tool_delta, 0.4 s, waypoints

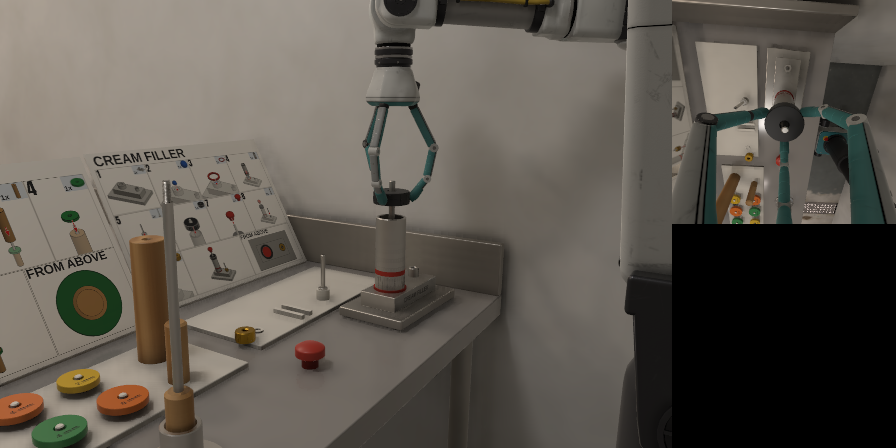R 91 165 974, 0 100 0, 51 0 -86, 53, tips 0 -32 198, 29 17 199, -28 17 199. Base. Camera 371, 0 22 98, 100 0 0

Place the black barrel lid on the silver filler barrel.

R500500526501500537486t500515496i478487494m523487493 B500500500
